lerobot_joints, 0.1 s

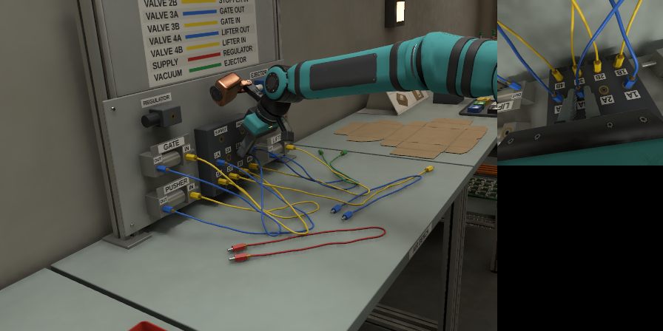R joints -19 15 84 13 44 -21, 888 314 124, 51 34 -79, -55 84 0, 15. Camera -236 702 472, 90 -31 -31, -35 -93 -7
{"j1.pos": -18.6, "j2.pos": 15.4, "j3.pos": 84.1, "j4.pos": 12.8, "j5.pos": 44.3, "j6.pos": -20.9, "grip.pos": 14}

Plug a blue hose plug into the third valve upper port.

{"j1.pos": -18.5, "j2.pos": 15.4, "j3.pos": 84.3, "j4.pos": 13.4, "j5.pos": 43.6, "j6.pos": -21.2, "grip.pos": 26}
